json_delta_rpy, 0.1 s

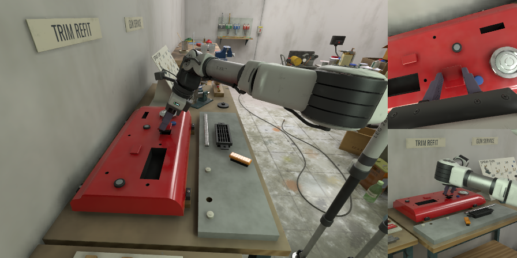R 891 -85 957, 47 3 -88, 5 -100 0, 43. Base. Camera 752 481 1275, 6 -86 -51, -100 -8 3

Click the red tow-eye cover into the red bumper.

{"arm": {"position": {"x": -0.4, "y": 0.1, "z": -3.1}, "grip": 0.30}}
